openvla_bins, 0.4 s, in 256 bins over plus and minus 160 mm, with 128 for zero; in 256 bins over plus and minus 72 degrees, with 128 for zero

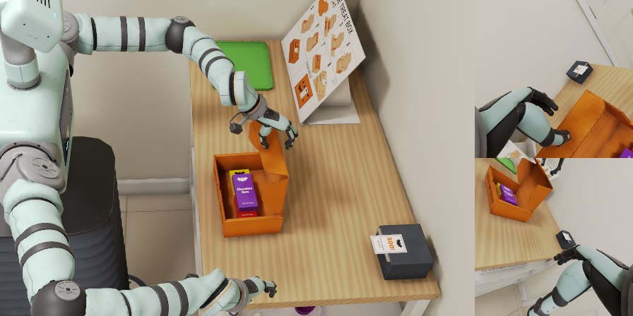R 29 313 1319, 3 66 75, 78 -48 39, 81, tips 12 -10 103, 18 89 104, 4 90 106. L 97 -32 1514, 4 67 74, -100 3 3, 39, tips 13 -14 104, 18 -65 105, 3 -65 106. Base. Camera 2190, 6 -68 -73

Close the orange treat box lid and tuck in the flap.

127 107 127 129 132 132 222 128 138 128 128 121 129 128 121 127 127 118 123 127 128 128 123 128 128 128 128 128 128 128 128 128 128 128 128
